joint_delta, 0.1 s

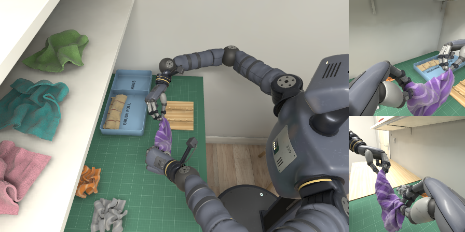R joints 70 60 -66 89 134 -57 -22, 545 -189 1044, -25 61 -75, 72 64 28, 0, tips 15 40 123, 23 55 124, 6 56 125, -10 43 56, -22 42 51. L joints 125 32 -133 115 26 -16 139, 533 -13 1060, 0 -63 -77, -96 22 -18, 0, tips 15 -41 123, 23 -54 125, 6 -55 124, -10 -43 56, -22 -42 51. Torso joints 679. Base. Camera 463 447 1840, 3 -63 -78, -100 -4 0

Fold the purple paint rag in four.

R486514475522479555576499t500506498i500497499m500497499r500500500l500500500 L548484500523542436460500t501493498i499503498m500502499r500500500l500500500 B500500500
